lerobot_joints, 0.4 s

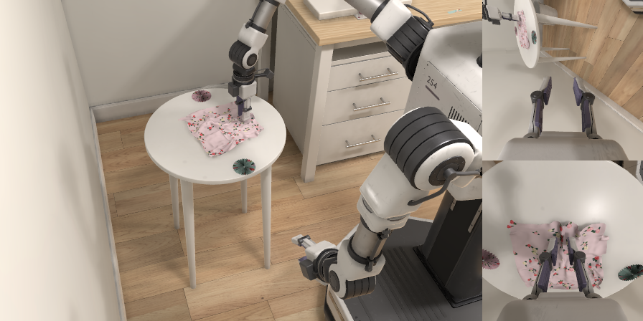R joints 133 57 106 -75 -36 8, 432 -516 651, 0 0 -100, -27 96 0, 18. L joints 123 3 117 88 -50 -78, 484 91 737, 7 -78 -62, -14 61 -78, 40. Torso joints 490. Camera 813 688 1662, -21 -69 -70, -96 29 0
{"right_j1.pos": 132.8, "right_j2.pos": 56.8, "right_j3.pos": 106.1, "right_j4.pos": -75.0, "right_j5.pos": -35.8, "right_j6.pos": 7.5, "right_grip.pos": 19, "left_j1.pos": 123.2, "left_j2.pos": 2.8, "left_j3.pos": 117.1, "left_j4.pos": 88.1, "left_j5.pos": -49.8, "left_j6.pos": -77.6, "left_grip.pos": 42, "t1.pos": 490.2}

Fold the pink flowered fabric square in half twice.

{"right_j1.pos": 132.6, "right_j2.pos": 48.0, "right_j3.pos": 101.5, "right_j4.pos": -59.4, "right_j5.pos": -35.5, "right_j6.pos": -1.2, "right_grip.pos": 28, "left_j1.pos": 123.1, "left_j2.pos": 2.9, "left_j3.pos": 117.0, "left_j4.pos": 88.0, "left_j5.pos": -49.8, "left_j6.pos": -77.5, "left_grip.pos": 41, "t1.pos": 490.3}
